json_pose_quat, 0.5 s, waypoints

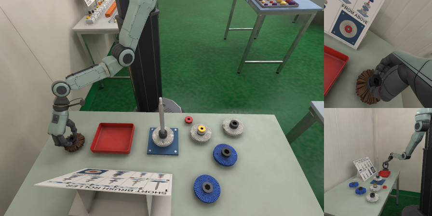R 221 -654 62, 0 0 -100, 63 -77 0, 36, tips 20 28 148, 31 82 150, 8 83 149, -14 51 67. Base. Camera 867 -500 783, -55 36 -75, 58 81 -4
{"arm": {"position": [0.221, -0.654, 0.062], "rotation": [0.000, 0.942, 0.337, -0.001], "gripper": 0.036, "thumb": [0.020, 0.028, 0.148], "index": [0.031, 0.082, 0.150], "middle": [0.008, 0.083, 0.149], "ring": [-0.014, 0.051, 0.067]}, "base": [0.000, 0.000, 0.000]}

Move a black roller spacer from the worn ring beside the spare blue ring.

{"arm": {"position": [0.244, -0.614, 0.148], "rotation": [0.000, 0.941, 0.338, 0.000], "gripper": 0.021, "thumb": [0.021, 0.043, 0.146], "index": [0.030, 0.075, 0.148], "middle": [0.008, 0.076, 0.147], "ring": [-0.014, 0.052, 0.067]}}
